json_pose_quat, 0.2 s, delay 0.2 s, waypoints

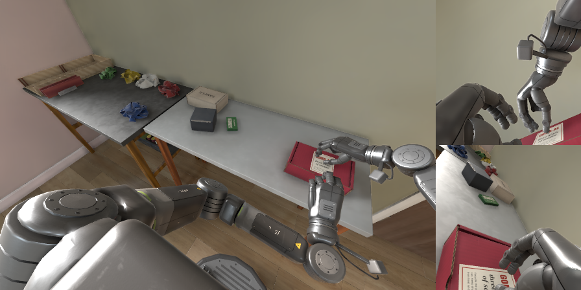R 604 -95 890, 14 31 -94, 40 85 34, 20, tips 15 29 125, 23 65 126, 6 64 125, -10 40 66, -21 39 59. L 459 -106 926, 86 7 -51, -49 -16 -86, 20, tips 15 -29 125, 24 -64 125, 7 -64 125, -10 -41 66, -21 -40 59. Base. Head 31 45. Camera 84 41 1378, 57 37 -74, 52 -85 -2
{"right": {"position": [0.604, -0.095, 0.890], "rotation": [0.036, 0.212, 0.962, 0.170], "gripper": 0.020, "thumb": [0.015, 0.029, 0.125], "index": [0.023, 0.065, 0.126], "middle": [0.006, 0.064, 0.125], "ring": [-0.010, 0.040, 0.066], "little": [-0.021, 0.039, 0.059]}, "left": {"position": [0.459, -0.106, 0.926], "rotation": [0.344, -0.673, 0.548, -0.358], "gripper": 0.020, "thumb": [0.015, -0.029, 0.125], "index": [0.024, -0.064, 0.125], "middle": [0.007, -0.064, 0.125], "ring": [-0.010, -0.041, 0.066], "little": [-0.021, -0.040, 0.059]}, "base": [0.000, 0.000, 0.000], "head": [0.547, 0.790]}

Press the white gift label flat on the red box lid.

{"right": {"position": [0.590, -0.096, 0.879], "rotation": [0.036, 0.212, 0.962, 0.171], "index": [0.024, 0.064, 0.125]}, "left": {"position": [0.458, -0.106, 0.927], "rotation": [0.344, -0.673, 0.548, -0.359], "thumb": [0.015, -0.030, 0.125], "middle": [0.007, -0.064, 0.126], "little": [-0.022, -0.040, 0.059]}, "head": [0.530, 0.786]}
